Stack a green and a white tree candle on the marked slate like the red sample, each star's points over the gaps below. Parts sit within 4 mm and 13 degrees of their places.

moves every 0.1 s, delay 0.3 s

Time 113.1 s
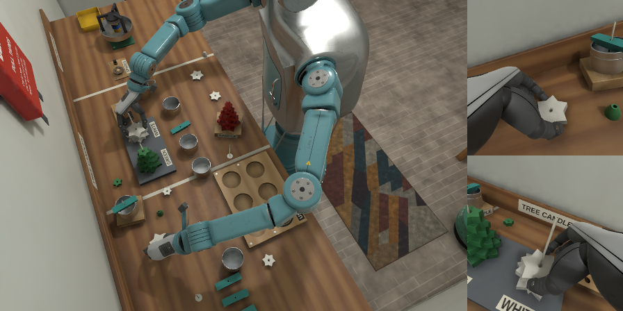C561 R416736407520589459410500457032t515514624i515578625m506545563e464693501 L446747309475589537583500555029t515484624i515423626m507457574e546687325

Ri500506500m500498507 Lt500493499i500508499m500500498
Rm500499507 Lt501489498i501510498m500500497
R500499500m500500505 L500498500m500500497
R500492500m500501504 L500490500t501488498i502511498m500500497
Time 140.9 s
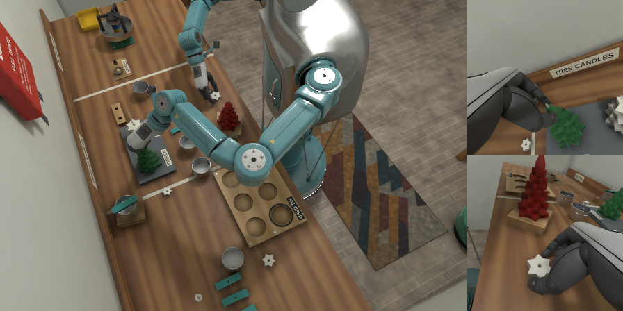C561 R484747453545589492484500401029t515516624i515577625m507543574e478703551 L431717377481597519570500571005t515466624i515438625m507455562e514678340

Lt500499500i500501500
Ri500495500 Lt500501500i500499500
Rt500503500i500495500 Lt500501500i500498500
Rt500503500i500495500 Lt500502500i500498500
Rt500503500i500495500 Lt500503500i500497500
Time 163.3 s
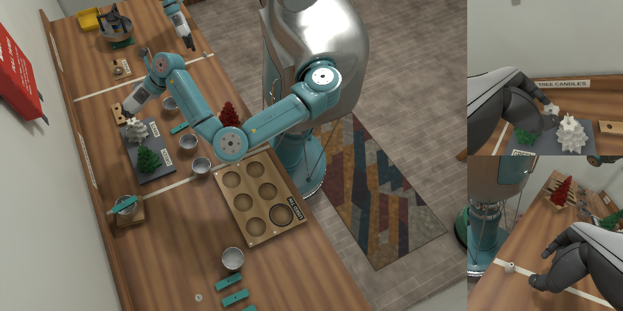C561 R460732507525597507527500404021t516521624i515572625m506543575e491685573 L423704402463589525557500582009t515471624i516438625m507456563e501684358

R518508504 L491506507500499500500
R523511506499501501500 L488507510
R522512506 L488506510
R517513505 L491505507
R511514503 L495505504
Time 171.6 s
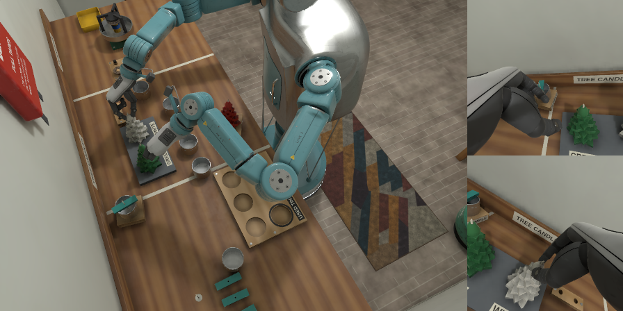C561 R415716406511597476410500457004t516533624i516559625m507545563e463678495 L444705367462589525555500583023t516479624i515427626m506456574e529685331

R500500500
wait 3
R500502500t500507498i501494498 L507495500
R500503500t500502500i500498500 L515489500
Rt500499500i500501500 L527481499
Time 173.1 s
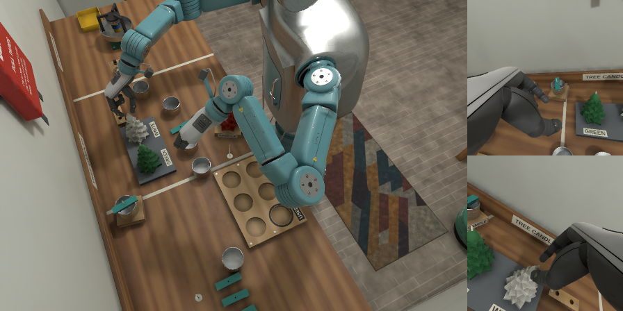C561 R415710407511597477410500457013t516527624i516565625m507545564e462676495 L471688367462589525555501583023t516479624i515427626m506456574e542677324

R520483536m500501504
R524488539e497497545 L500499501
R523490538m500500501
R518492529
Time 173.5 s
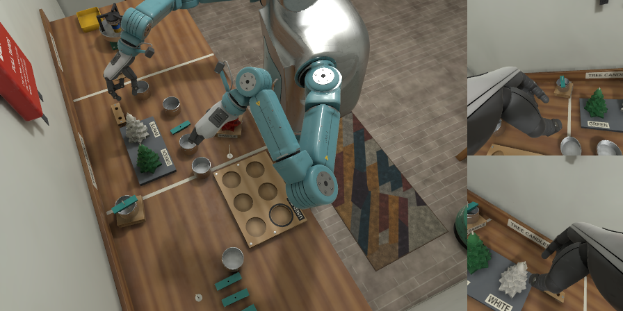C561 R419699416511597476410499457021t515522624i515572625m507543572e461671503 L479682367462589525555500583023t516479624i515427626m506456574e548673323

R513495519m500500501
R507498509
R502500504
hold
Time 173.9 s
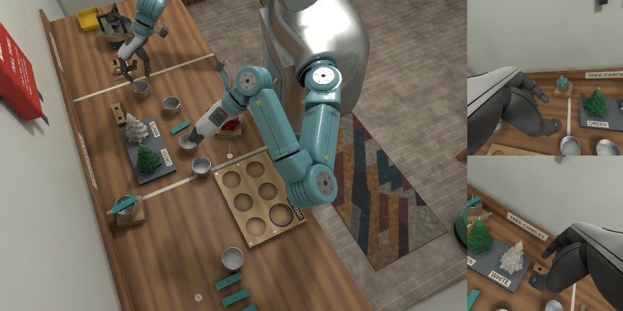C561 R427695430510597476410499457021t515521624i515572625m507543573e460671520 L479682367462589525555500583023t516479624i515427626m506456574e548672323

hold
hold
hold
hold
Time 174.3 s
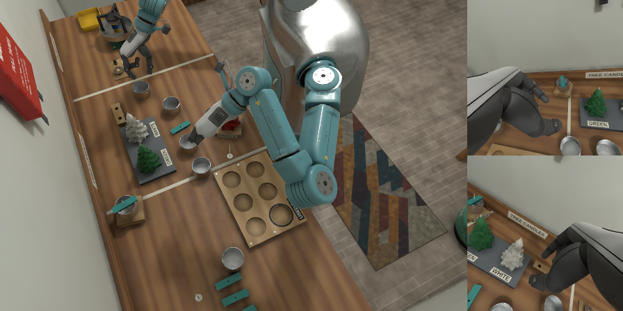C561 R428694432511597476410500457021t515521624i515572625m507543574e460671523 L479682367462589525555500583023t516479624i515427626m506456574e548672323

hold
hold
hold
hold
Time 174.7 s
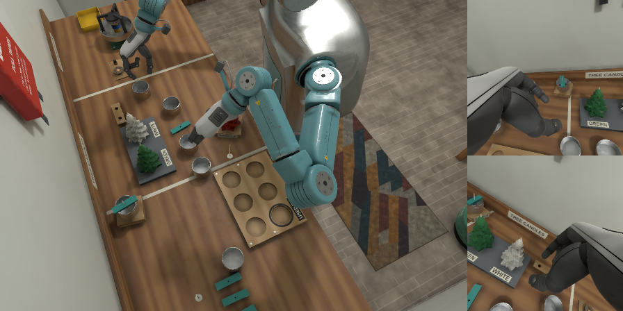C561 R428694432511597477410500457021t515521624i515572625m507543574e460671523 L479682367462589525555500583023t516479624i515427626m506456574e548672323

hold
hold
hold
hold
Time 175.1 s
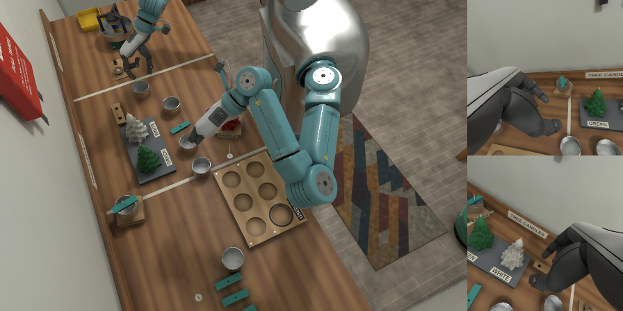C561 R428694432511597477410500457021t515521624i515572625m507543574e460671523 L479682367462589525555500583023t516479624i515427626m506456574e548672323

done
